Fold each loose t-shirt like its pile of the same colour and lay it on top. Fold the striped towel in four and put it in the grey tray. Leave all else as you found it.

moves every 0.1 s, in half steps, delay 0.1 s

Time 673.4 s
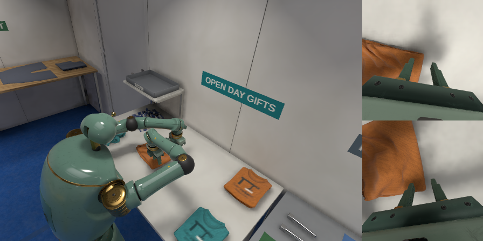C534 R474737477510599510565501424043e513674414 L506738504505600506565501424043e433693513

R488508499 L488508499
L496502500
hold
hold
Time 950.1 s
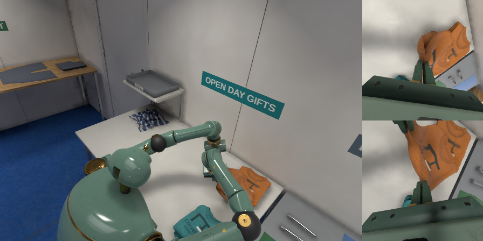C534 R556709423531592525595473483003e561662338 L562709455526596492595473483005e479679454

R443504527509528505500 L477504523507528505500
R445504529507526505500 L477506523507528505500
R445506529507524505500 L476506521507526505500
R445508529508524503500 L476508521506524503500
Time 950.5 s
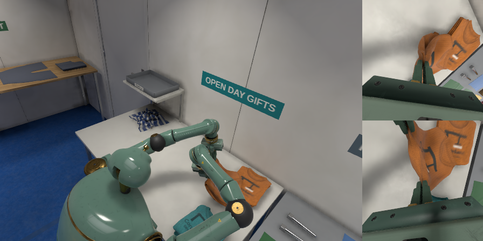C534 R544710429532592523590478463003e558662348 L557711460520598492590478463005e478680456

R447512529508522501500 L474512519506522501500e482510530
R447514529506520501500 L472516518506522501500e476512535
R447518529506520501500 L469518514506520501500e476518535
R447522527508520501500 L467520512504520501500
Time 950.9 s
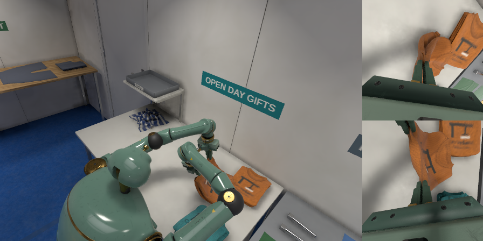C534 R533713435535591523583481448003e553662359 L551714464517598493583482447005e474682462

R447522529508520501500 L467522512504520501500
R449522528508518501500 L465524514506520501500
R449524528506518499500 L466524516506518501500
R451524530506516499500 L464524517506516503500
